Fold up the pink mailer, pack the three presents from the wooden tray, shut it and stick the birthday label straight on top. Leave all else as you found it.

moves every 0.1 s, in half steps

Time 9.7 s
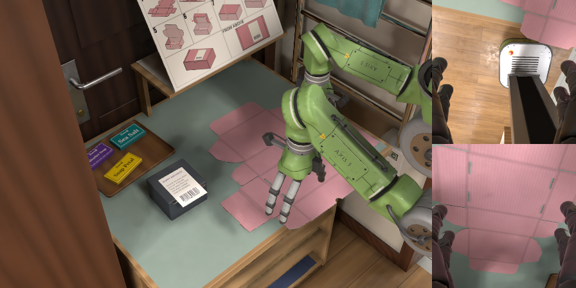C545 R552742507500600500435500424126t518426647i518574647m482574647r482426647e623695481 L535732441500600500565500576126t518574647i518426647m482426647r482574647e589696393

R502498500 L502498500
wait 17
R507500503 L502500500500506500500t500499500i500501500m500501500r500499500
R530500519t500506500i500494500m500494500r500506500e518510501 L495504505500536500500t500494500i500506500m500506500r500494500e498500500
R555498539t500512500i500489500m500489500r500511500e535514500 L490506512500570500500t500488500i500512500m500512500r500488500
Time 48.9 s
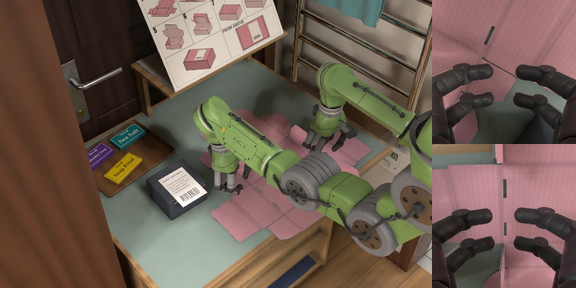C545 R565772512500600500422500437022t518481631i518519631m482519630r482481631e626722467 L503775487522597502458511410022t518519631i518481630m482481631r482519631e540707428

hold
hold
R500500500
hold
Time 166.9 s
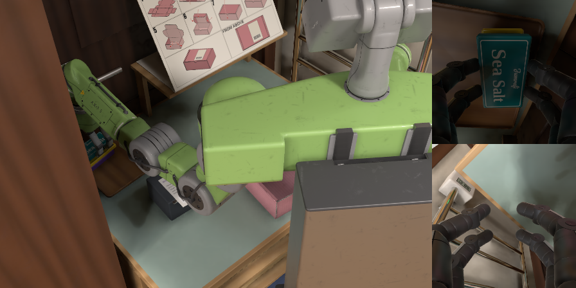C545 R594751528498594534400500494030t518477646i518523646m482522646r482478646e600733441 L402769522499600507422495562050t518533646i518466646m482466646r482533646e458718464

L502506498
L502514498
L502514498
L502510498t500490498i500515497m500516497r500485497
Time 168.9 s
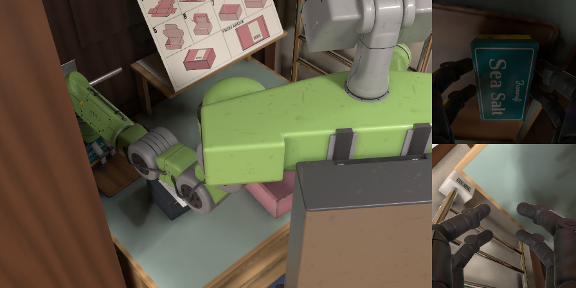C545 R594751528498594534400500494030t518477646i518523646m482522646r482478646e600733441 L402779522503600508422498562067t518542646i518458646m482458647r482542646e457721464

L504510497
hold
hold
Lt500497500i500503500m500503500r500497500
Lt500495500i500505500m500505500r500495500
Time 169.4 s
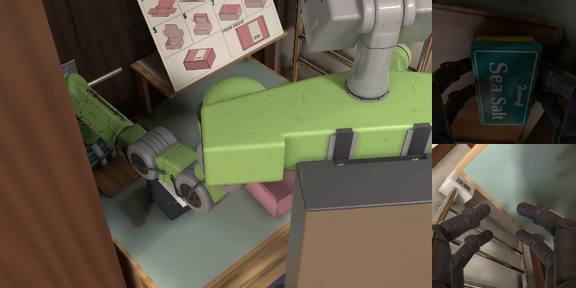C545 R594751528498594534400500494030t518477646i518523646m482522646r482478646e600733441 L402780521504600508421499562067t518542646i518458646m482458647r482542646e456721464

hold
Lt500495500i500505500m500505500r500495500
Lt500495500i500505500m500505500r500495500
Lt500495500i500505500m500505500r500495500
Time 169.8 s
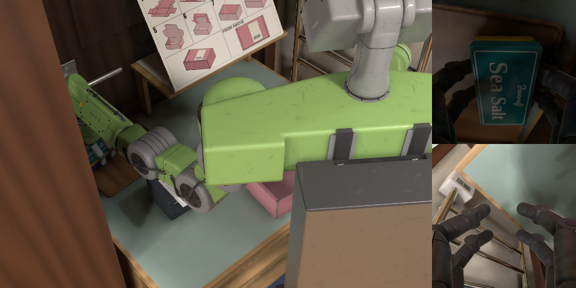C545 R594751528498594534400501494030t518477646i518523646m482522646r482478646e600733441 L402780521504600508421499562056t518536646i518464646m482463647r482537646e456721464

Lt500499500i500505500m500505500r500495500
Lt500501500i500500501m500505500r500500501
Lt500497500i500503500m500503500r500496500
Lt500491499i500511498m500510498r500488498
Lt500486497i500519495m500519495r500480495
Lt500485496i500521494m500522494r500478494
hold
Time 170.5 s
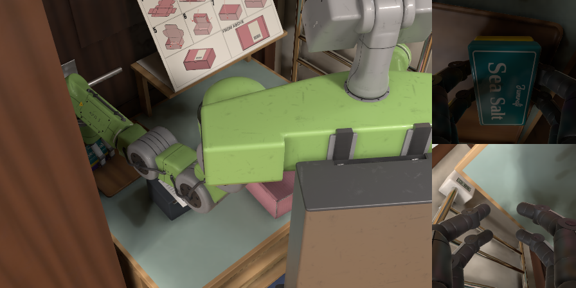C545 R594751528498594534400501494030t518477646i518523646m482522646r482478646e600733441 L402780521504600508421499562048t518532646i518468646m482468646r482533646e456721464

Li500520495r500480495
Lt500487497
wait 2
L502484498e500502500
L503468495
L519444482
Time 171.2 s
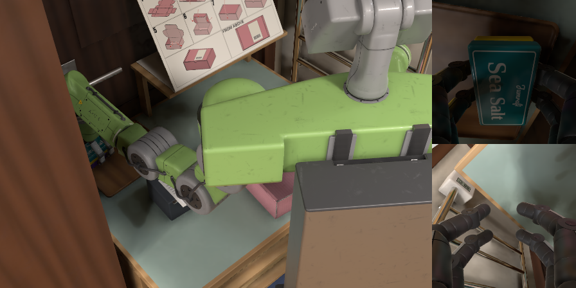C545 R594751528498594534400501494030t518477646i518523646m482522646r482478646e600733441 L403776521504600508421498562048t518532646i518468646m482468646r482533646e456721464

L539426469
L552422459
L559428453
L566438458500498498500
